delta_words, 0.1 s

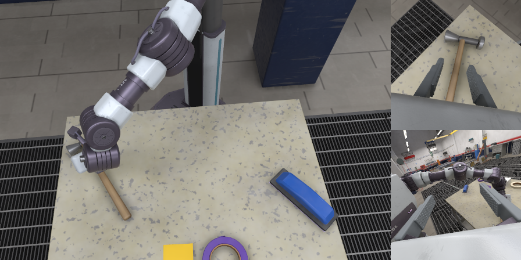R -380 474 699, 88 7 -46, -46 5 -88, 104. L -317 852 405, -42 82 38, 81 15 57, 51. Camera 1893, -1 87 50, 100 1 0

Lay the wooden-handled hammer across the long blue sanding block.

R right 0 L right 4 down 29 near 5 tipnear 7 ccw 1 tipright 4
